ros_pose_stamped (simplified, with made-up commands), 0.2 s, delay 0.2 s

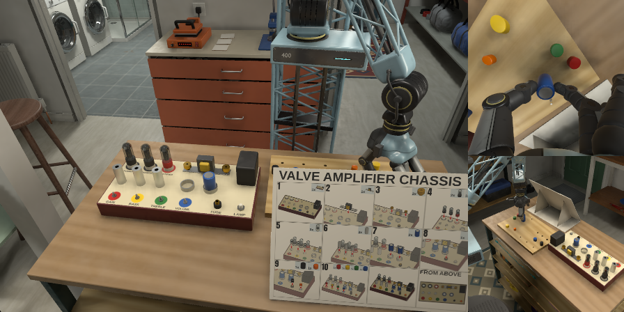R 596 304 72, 3 3 -100, 58 81 5, 29, tips 0 -28 175, 30 122 159, 0 24 177, -30 122 159. Base. Camera 1363 160 708, -74 -29 -61, -33 94 -5
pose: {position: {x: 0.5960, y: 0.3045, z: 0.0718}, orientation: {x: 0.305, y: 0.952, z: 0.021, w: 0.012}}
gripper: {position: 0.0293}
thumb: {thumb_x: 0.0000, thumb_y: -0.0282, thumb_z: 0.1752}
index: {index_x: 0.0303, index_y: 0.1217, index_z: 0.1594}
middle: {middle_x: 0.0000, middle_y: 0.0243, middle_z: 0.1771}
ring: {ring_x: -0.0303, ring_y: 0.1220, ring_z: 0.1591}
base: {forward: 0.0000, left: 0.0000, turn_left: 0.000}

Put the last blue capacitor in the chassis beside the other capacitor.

pose: {position: {x: 0.5970, y: 0.3027, z: 0.0726}, orientation: {x: 0.305, y: 0.952, z: 0.022, w: 0.011}}
gripper: {position: 0.0130}
thumb: {thumb_x: 0.0000, thumb_y: -0.0119, thumb_z: 0.1701}
index: {index_x: 0.0303, index_y: 0.1087, index_z: 0.1688}
middle: {middle_x: 0.0000, middle_y: -0.0001, middle_z: 0.1680}
ring: {ring_x: -0.0303, ring_y: 0.1091, ring_z: 0.1685}
base: {forward: -0.0001, left: 0.0000, turn_left: 0.000}
